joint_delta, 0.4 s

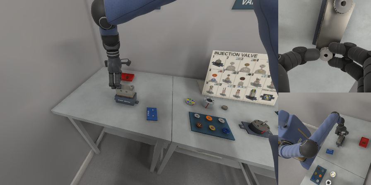R joints 130 5 -111 107 -62 33 11, 625 157 119, 0 0 -100, -100 -1 0, 14, tips 0 -20 158, 15 16 159, -15 17 160. Torso joints 503. Base. Head 3 40. Camera 140 3 478, 76 4 -65, 5 -100 0

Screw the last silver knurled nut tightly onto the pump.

R477506530497458487917486t500507497i500497499m500494497 B500500500 E501500
